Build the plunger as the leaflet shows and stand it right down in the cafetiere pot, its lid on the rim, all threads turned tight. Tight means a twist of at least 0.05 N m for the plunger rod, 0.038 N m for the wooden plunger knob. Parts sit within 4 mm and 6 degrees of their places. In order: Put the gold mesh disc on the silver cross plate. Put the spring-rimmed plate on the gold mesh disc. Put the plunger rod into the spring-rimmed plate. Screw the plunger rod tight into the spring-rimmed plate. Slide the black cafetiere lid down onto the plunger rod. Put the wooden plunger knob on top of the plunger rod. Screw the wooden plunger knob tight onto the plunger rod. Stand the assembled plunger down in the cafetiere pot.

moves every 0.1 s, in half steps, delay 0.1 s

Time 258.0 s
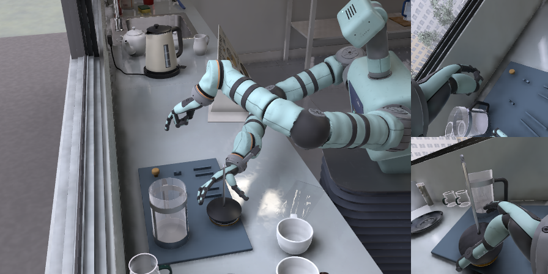C531 R507703496508556418401492486080t513475595i517603596m504604596e557676603 L481661528500600500600500493000t528434579i524408602m505466554e556629471

R512496465500494500500 B498496485
R511498471500496500500 B498497487
R509496476500496500500 B499497489
R508496480 B499497491
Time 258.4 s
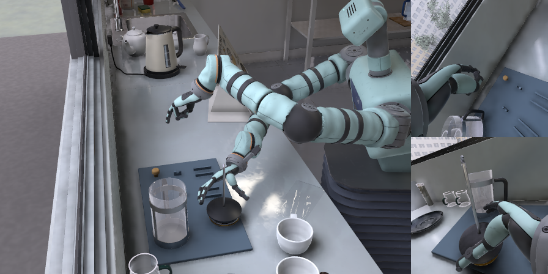C531 R507702496508556418401493486080t513475595i517603596m504604596e562673601 L481661537500600500599500489000t528434579i524408602m505466554e553629477

R507496486500498502500 B499498493
R506496492 B499499495
R507496496
hold
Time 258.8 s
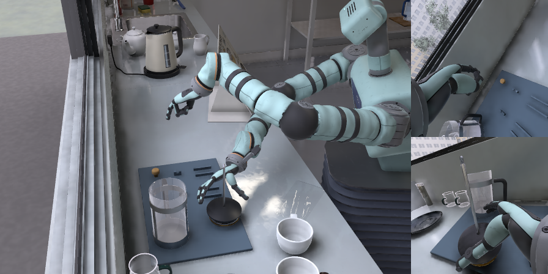C531 R507702497507556418401492486080t513475595i517603596m504604596e564672600 L481661541500600500599500487000t528434579i524408602m505466554e552629481

hold
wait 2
R505496503
hold
hold
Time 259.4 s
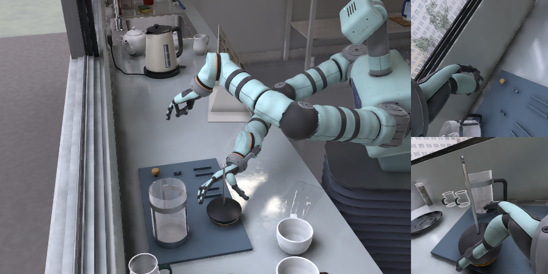C531 R507702496507556418401492486080t513475595i517603596m504604596e564672600 L481661541500600500599500487000t528434579i524408602m505466554e552629481

E509497
E533489
E566479
E595469
E609465
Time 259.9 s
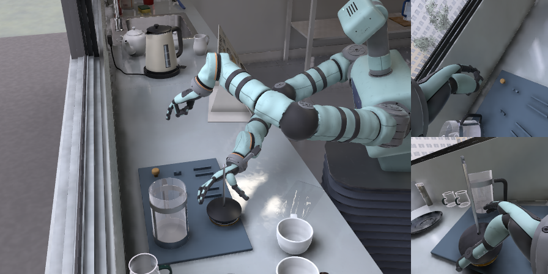C531 R507702496507556418401492486080t513475595i517603596m504604596e564672599 L481661541500600500599500487000t528434579i524408602m505466554e552629481

E604466
E579474
hold
hold
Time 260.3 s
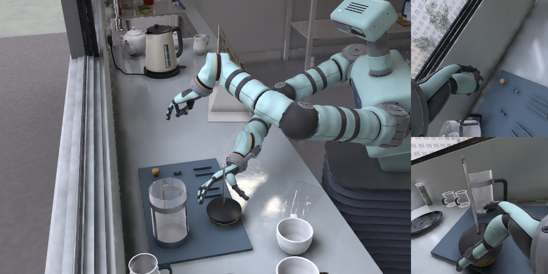C531 R507702496507556418401492486080t513475595i517603596m504604596e564672599 L481661541500600500599500487000t528434579i524408602m505466554e552629481

hold
hold
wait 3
Lt500501501
Lt499510511i499501501m499501507
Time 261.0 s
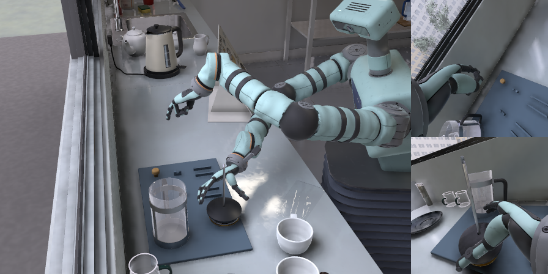C531 R507702496507556418401492486080t513475595i517603596m504604596e564672599 L481661541500600500599500487000t528434579i524408602m505466554e552629481

Lt496529523i498503502m499495529
Lt489559525i497503502m500474546
Lt488564514i497505502m501445541
Lt489545504i498502501m501449523
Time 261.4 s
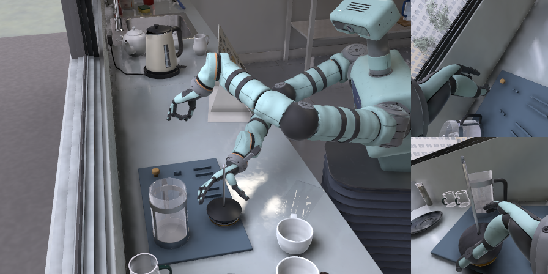C531 R507702496507556418401492486080t513475595i517603596m504604596e564672599 L481661541500600500599500487027t522472605i521410604m505456593e552629481

Lt493525497i499500500
Lt497512497m500487499
hold
Lt499504499
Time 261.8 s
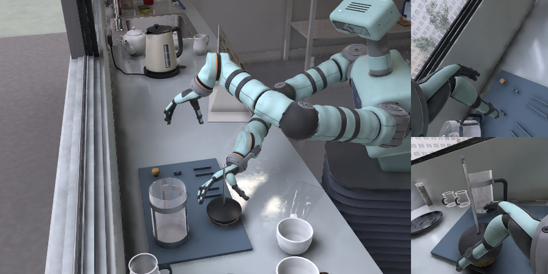C531 R507702496507556418401492486080t513475595i517603596m504604596e564672599 L481661541500600500599500487081t513508604i520411604m505412605e552629481

Lm500499500
hold
Lt500499500i500503501m500502500
R506504502 L497502503t500494501i500511501m500508500
R506516502 L488508508500498500500t500488501i500516501m500513500
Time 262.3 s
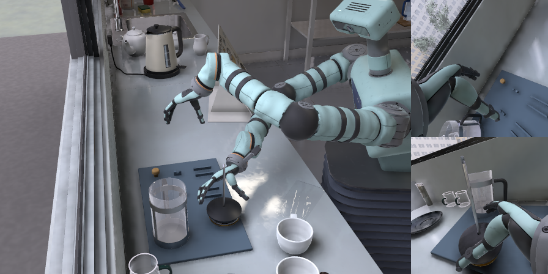C531 R507702496507556418401492486080t513475595i517603596m504604596e564672599 L481661541500600500599500487081t513510603i520412605m505411605e552629481

R505522504e503502493 L476514511500496500500t500485501i500513500m500513500
R505524504e501496492 L466522514500496500500t500487500i500505500m500512500
R506520502498498499500e504498491 L461530516499496502500t500495500i500504500m500505500
R506516502i500497502m500499501e504500491 L455534518499494502500t500498500i500502500m500501500
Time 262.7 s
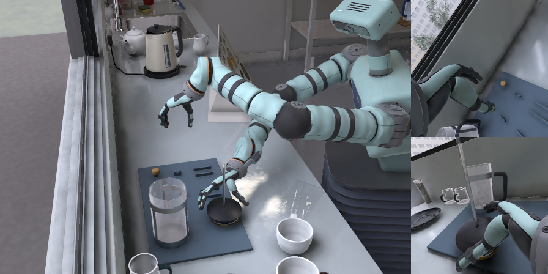C531 R507708496507556417401492486080t513475595i517603596m504604596e565673599 L474666543500600500599500489055t513494604i520427605m505427605e549632485

R507508503t500505504i500491506m500494505e502498494 L460536518t500494500i500505500m500502500
Rt500511507i500486509m500488508e502498496 L468536514499496502500t500499500i500501500m501500500
Ri500486507m500487507 L476534511t500495500i500502500m500503500
Rt500502501i500486504m500487504 L479534508t500501500i500499500m500501500
